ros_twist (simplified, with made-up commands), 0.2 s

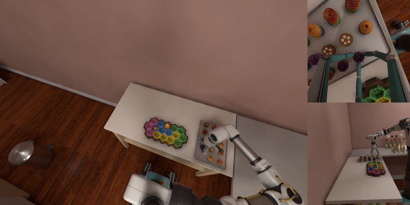R 418 -249 32, 0 0 -100, -50 87 0, 37, tips 0 -23 200, 23 13 199, -22 13 199. Base. Camera 60 14 1088, 48 19 -85, 35 -94 -1

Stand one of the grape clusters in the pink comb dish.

twist: {linear: {x: 0.000, y: 0.000, z: 0.000}, angular: {x: 0.00, y: 0.00, z: 0.00}}
gripper: {position: 0.028}
thumb: {thumb_x: 0.000, thumb_y: 0.020, thumb_z: 0.000}
index: {index_x: -0.012, index_y: -0.008, index_z: 0.000}
middle: {middle_x: 0.015, middle_y: -0.006, middle_z: 0.000}
cmd_vel: {linear: {x: 0.000, y: 0.000}, angular: {z: 0.00}}
